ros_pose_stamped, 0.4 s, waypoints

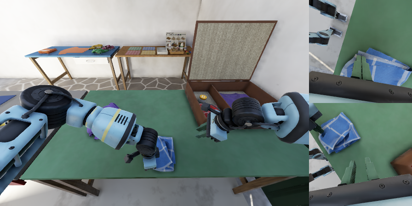R 435 -206 962, 25 35 -90, 93 -36 12, 25. L 357 24 821, -1 -1 -100, 99 17 -1, 0. Base. Head 0 41. Camera 169 0 1378, 75 0 -66, 0 -100 0
right_pose: {position: {x: 0.4353, y: -0.2058, z: 0.9621}, orientation: {x: -0.798, y: -0.562, z: -0.207, w: 0.071}}
right_gripper: {position: 0.0250}
left_pose: {position: {x: 0.3567, y: 0.0240, z: 0.8211}, orientation: {x: -0.644, y: -0.765, z: 0.004, w: 0.001}}
left_gripper: {position: 0.0000}
base: {forward: 0.0000, left: 0.0000, turn_left: 0.000}
head: {pan: -0.001, tilt: 0.722}

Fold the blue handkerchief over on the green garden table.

right_pose: {position: {x: 0.4351, y: -0.2058, z: 0.9620}, orientation: {x: -0.798, y: -0.562, z: -0.206, w: 0.071}}
left_pose: {position: {x: 0.3587, y: 0.0275, z: 0.8607}, orientation: {x: -0.644, y: -0.765, z: 0.004, w: 0.002}}
left_gripper: {position: 0.0400}
base: {forward: -0.0001, left: 0.0001, turn_left: 0.000}
head: {pan: -0.001, tilt: 0.724}
